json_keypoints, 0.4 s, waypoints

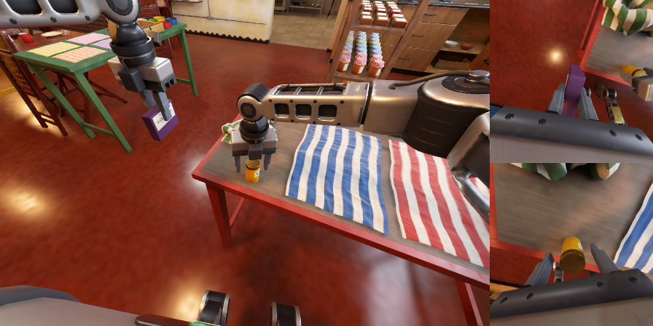R 460 42 855, 1 0 -100, 25 -97 0, 71. L 461 270 1013, 0 0 -100, -17 -99 0, 24. Base. Head 9 49. Camera 117 12 1263, 65 10 -75, 15 -99 0
{"right": {"points": [459.3, 41.6, 975.3, 448.9, 85.3, 855.2, 471.8, -2.2, 855.4]}, "left": {"points": [460.6, 269.8, 1132.8, 457.4, 248.0, 1012.9, 464.9, 291.2, 1012.8]}, "base": [0.0, 0.0, 0.000], "head": [0.150, 0.851]}

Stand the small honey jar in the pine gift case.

{"right": {"points": [459.1, 41.4, 972.0, 448.6, 85.2, 851.9, 471.5, -2.4, 852.1]}, "left": {"points": [460.4, 269.6, 1132.8, 457.3, 248.8, 1012.8, 464.4, 290.1, 1012.8]}}
